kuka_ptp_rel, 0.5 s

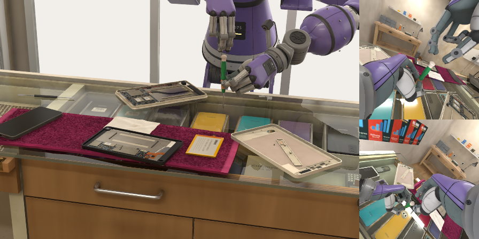R joints 140 12 -105 65 94 -60 36, 654 26 172, 1 0 -100, 94 34 0, 22, tips 15 29 124, 23 65 125, 6 66 125, -10 41 66. L joints 117 41 -106 88 30 -7 129, 661 28 72, 14 -86 -49, -99 -11 -9, 1, tips 17 -34 106, 19 -56 108, 7 -44 65, -10 -42 58. Torso joints 421. Camera 1964 187 538, -90 -18 -39, -20 98 2

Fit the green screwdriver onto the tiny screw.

R: PTP_REL {A1 -0.30, A2 -0.87, A3 -0.44, A4 -0.49, A5 -0.05, A6 0.50, A7 0.46}
R: GRIP(21.8)
L: PTP_REL {A1 -1.95, A2 0.27, A3 2.22, A4 0.82, A5 0.97, A6 -2.54, A7 1.76}
L: GRIP(0.0)
